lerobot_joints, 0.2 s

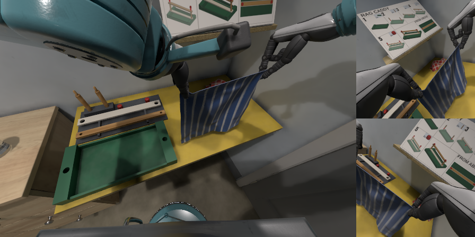R joints 105 69 -62 115 96 -79 28, 485 -259 297, -5 16 -98, 92 39 1, 0, tips 15 39 125, 16 53 126, 7 45 63. L joints 126 20 -80 128 73 -91 114, 409 -28 298, 10 -29 -95, -99 2 -11, 0, tips 15 -40 125, 17 -51 126, 6 -45 63. Torso joints 215. Base. Head -2 52. Camera 183 -3 481, 62 -2 -79, -4 -100 0
{"right_j1.pos": 105.0, "right_j2.pos": 69.2, "right_j3.pos": -62.1, "right_j4.pos": 114.9, "right_j5.pos": 96.2, "right_j6.pos": -79.0, "right_j7.pos": 28.5, "right_grip.pos": 0, "right_thumb_x.pos": 15.2, "right_thumb_y.pos": 39.4, "right_thumb_z.pos": 125.2, "right_index_x.pos": 16.4, "right_index_y.pos": 52.6, "right_index_z.pos": 125.9, "right_middle_x.pos": 6.5, "right_middle_y.pos": 44.9, "right_middle_z.pos": 62.8, "left_j1.pos": 125.7, "left_j2.pos": 19.5, "left_j3.pos": -79.6, "left_j4.pos": 128.2, "left_j5.pos": 72.8, "left_j6.pos": -90.6, "left_j7.pos": 114.3, "left_grip.pos": 0, "left_thumb_x.pos": 15.0, "left_thumb_y.pos": -39.8, "left_thumb_z.pos": 125.4, "left_index_x.pos": 16.6, "left_index_y.pos": -51.4, "left_index_z.pos": 125.6, "left_middle_x.pos": 6.2, "left_middle_y.pos": -44.9, "left_middle_z.pos": 62.9, "t1.pos": 215.1, "forward.pos": 0.0, "left.pos": 0.0, "turn_left.pos": 0.0, "pan.pos": -2.0, "tilt.pos": 52.0}

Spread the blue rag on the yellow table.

{"right_j1.pos": 105.0, "right_j2.pos": 69.2, "right_j3.pos": -62.1, "right_j4.pos": 114.9, "right_j5.pos": 96.2, "right_j6.pos": -79.0, "right_j7.pos": 28.5, "right_grip.pos": 1, "right_thumb_x.pos": 16.7, "right_thumb_y.pos": 53.1, "right_thumb_z.pos": 120.5, "right_index_x.pos": 19.2, "right_index_y.pos": 39.5, "right_index_z.pos": 121.2, "right_middle_x.pos": 6.5, "right_middle_y.pos": 44.1, "right_middle_z.pos": 63.3, "left_j1.pos": 125.7, "left_j2.pos": 19.6, "left_j3.pos": -79.6, "left_j4.pos": 128.2, "left_j5.pos": 72.8, "left_j6.pos": -90.6, "left_j7.pos": 114.3, "left_grip.pos": 0, "left_thumb_x.pos": 16.2, "left_thumb_y.pos": -54.0, "left_thumb_z.pos": 120.7, "left_index_x.pos": 18.6, "left_index_y.pos": -39.2, "left_index_z.pos": 121.4, "left_middle_x.pos": 6.2, "left_middle_y.pos": -44.1, "left_middle_z.pos": 63.4, "t1.pos": 215.2, "forward.pos": -0.3, "left.pos": 0.2, "turn_left.pos": 0.0, "pan.pos": -2.0, "tilt.pos": 51.9}
